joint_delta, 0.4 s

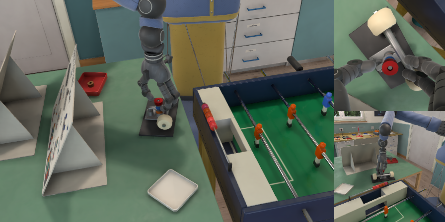R joints 110 35 -117 107 -70 11 112, 746 -180 829, 1 0 -100, 66 75 0, 53, tips 0 -38 165, 15 37 168, -15 38 168. Torso joints 566. Base. Camera 1699 -80 1576, -77 -6 -64, -2 100 -6

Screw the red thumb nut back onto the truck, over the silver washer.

R549502515503469551504517t500490512i500508509m500508509 T499 B500500500
